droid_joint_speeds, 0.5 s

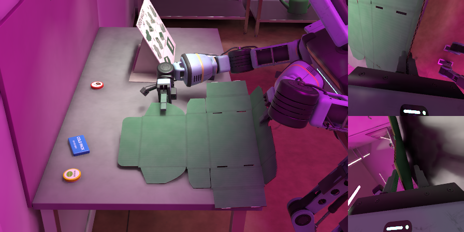R joints 90 31 -58 47 137 -74 4, 660 -171 73, 9 96 -25, -10 -25 -96, 39. L joints 134 11 -98 137 67 -78 40, 335 -31 120, 43 -26 -87, -90 -4 -43, 3. Torso joints 403. Base. Camera 742 1122 888, -8 -84 -54, -100 8 2

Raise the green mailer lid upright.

[0.01, -0.03, -0.08, 0.01, 0.05, 0.07, -0.05, 0.88, -0.01, 0.00, 0.00, -0.02, 0.02, 0.01, -0.02, 1.00, 0.002, 0.000, 0.000, 0.000]
